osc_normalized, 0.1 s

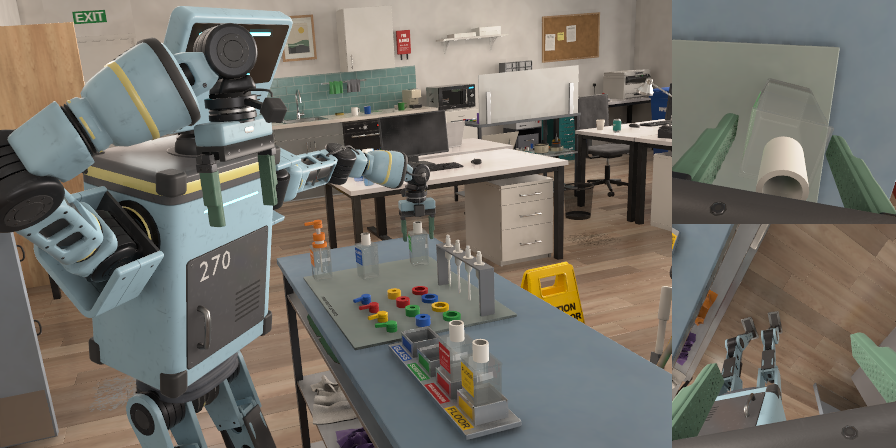R 361 -269 1335, 0 0 -100, 0 -100 0, 110. L 156 853 952, -1 0 -100, 83 56 -1, 76. Base. Camera 886 -922 1515, -49 84 -25, 87 48 -9

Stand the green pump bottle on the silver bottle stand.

[0.000, 0.000, 0.000, 0.000, 0.000, 0.000, -1.00, 0.000, 0.000, 0.000, 0.000, 0.000, 0.000, 0.34, 0.000, 0.000, 0.000]
